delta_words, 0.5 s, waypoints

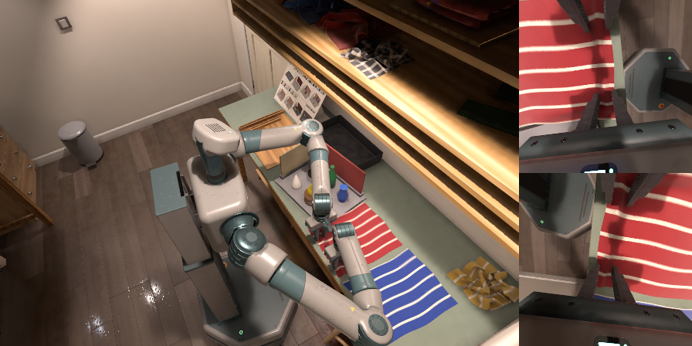R 189 1305 600, 0 100 0, 90 0 44, 29. L 129 1305 737, 0 100 0, -90 0 -44, 29. Base. Camera 1318, -8 75 66, 99 11 0

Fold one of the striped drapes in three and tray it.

R down 4 tipaway 0 close 9 L right 1 down 3 tipaway 0 close 9 B500500500
